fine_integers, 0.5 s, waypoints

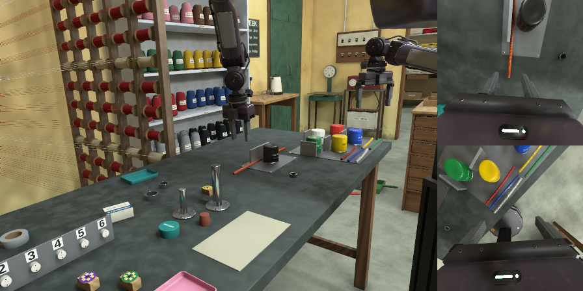R 429 -112 221, 0 0 -100, 0 -100 0, 110. L 420 410 133, 7 -8 -99, -74 -68 0, 50. Base. Camera -656 637 397, 96 -13 -26, -14 -99 -4
42872,-11245,22079,31396,2,-31,11000,41998,40964,13333,28349,-12477,1514,4995,0,0,0

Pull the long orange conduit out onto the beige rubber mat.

42906,-11244,22066,31406,1,-16,11000,43573,39412,1447,28346,-12477,1518,3395,0,-4,-1
